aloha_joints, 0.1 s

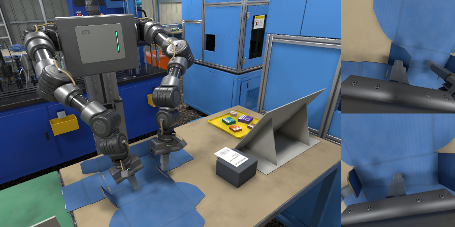R joints 74 0 -118 44 -45 13 -42, 631 -53 16, 8 25 -97, 9 -97 -24, 0. L joints 80 4 -118 56 -50 9 -28, 621 72 53, 8 -17 -98, 6 -98 18, 0. Torso joints 834. Base. Camera 1286 -211 633, -81 39 -43, 45 89 -4
[1.402, 0.068, -2.064, 0.980, -0.865, 0.156, -0.487, 0.00, 1.298, 0.004, -2.055, 0.767, -0.785, 0.229, -0.735, 0.00, 0.834, 0.000, 0.000, 0.000]

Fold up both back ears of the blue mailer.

[1.356, 0.062, -2.060, 0.928, -0.807, 0.172, -0.517, 0.00, 1.282, -0.010, -2.066, 0.732, -0.775, 0.240, -0.744, 0.00, 0.834, 0.000, 0.000, 0.000]
